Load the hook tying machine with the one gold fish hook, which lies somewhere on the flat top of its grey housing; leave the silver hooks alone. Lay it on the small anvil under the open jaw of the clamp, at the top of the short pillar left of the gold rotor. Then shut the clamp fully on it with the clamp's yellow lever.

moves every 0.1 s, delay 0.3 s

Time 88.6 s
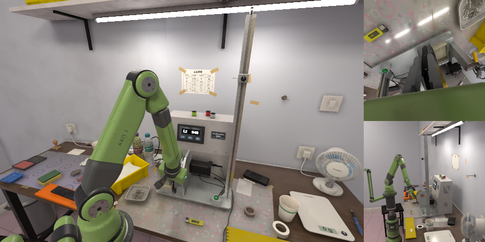C521 R491634396500593537410484540016

hold
R499499500501500499500
R499498500
R500497501502500499500
R502499502504500499500
R503501503506500498500
R503503503507502498500
R504503503507503497500
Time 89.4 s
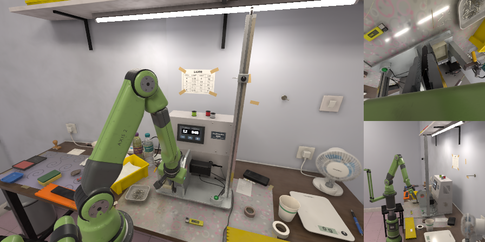C521 R491634396502592539410485540016

R506504502506501497500
R506504500504498497500
R503504500
R501503500501499500500
hold
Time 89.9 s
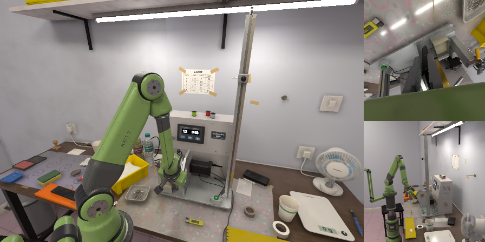C521 R493636397506587549409485539016

hold
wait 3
R501500499499500499500
R501499498
R500499498498500499500
hold
